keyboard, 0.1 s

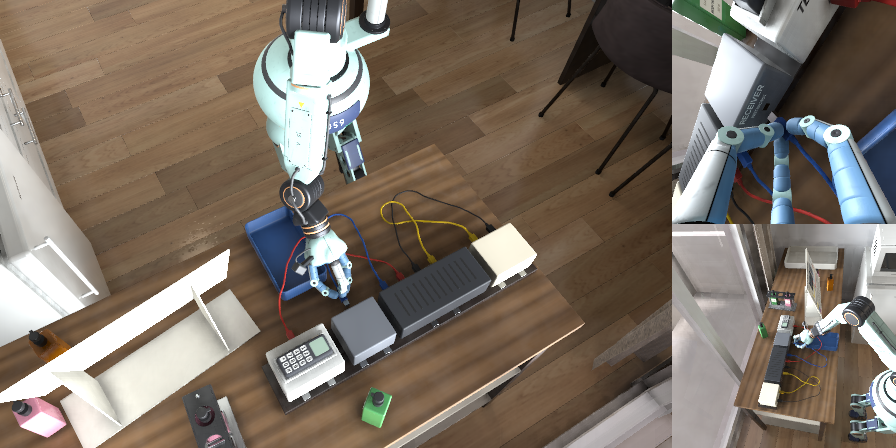R 10 1133 501, 32 75 -57, -39 66 65, 8, tips 0 -9 143, 13 4 145, -13 4 145. Base. Camera 1190, 0 86 51, 100 0 0

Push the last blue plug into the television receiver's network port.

> x8
